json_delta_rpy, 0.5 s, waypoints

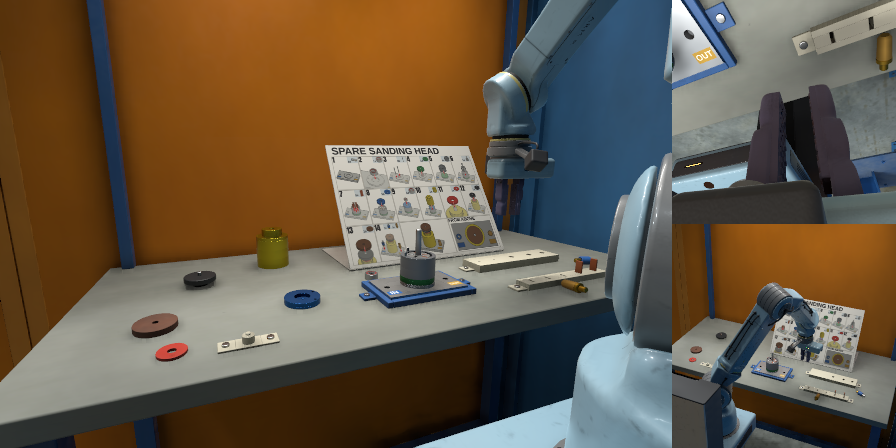R 445 -211 142, 1 0 -100, -15 -99 0, 15. Camera -29 265 229, 93 -31 -18, -32 -95 -1

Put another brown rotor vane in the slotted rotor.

{"arm": {"position": {"x": -33.5, "y": -152.3, "z": -66.7}, "rotation": {"roll": -0.4, "pitch": 0.5, "yaw": 8.8}}}
